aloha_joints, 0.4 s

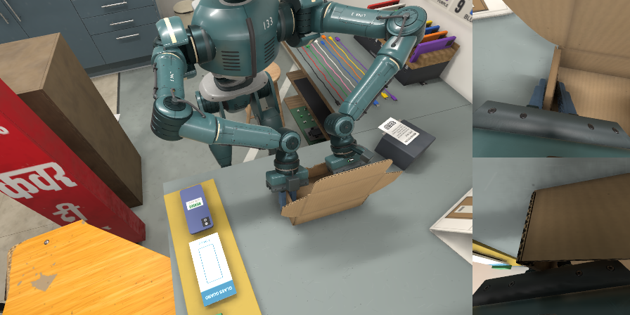R joints 95 14 -116 94 -123 73 -87, 542 -57 23, 55 -17 -82, 8 99 -15, 17. L joints 103 29 -127 102 -127 58 -96, 555 157 23, 57 11 -81, -7 -98 -18, 24. Torso joints 323. Base. Camera 801 -260 724, -57 15 -81, 34 94 -7
[1.789, 0.507, -2.212, 1.786, -2.213, 1.014, -1.678, 0.22, 1.659, 0.238, -2.020, 1.635, -2.142, 1.271, -1.513, 0.16, 0.323, 0.000, 0.000, 0.000]

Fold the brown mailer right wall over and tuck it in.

[1.774, 0.513, -2.220, 1.788, -2.251, 1.001, -1.657, 0.22, 1.634, 0.214, -2.046, 1.610, -2.176, 1.264, -1.502, 0.15, 0.322, 0.000, 0.000, 0.000]
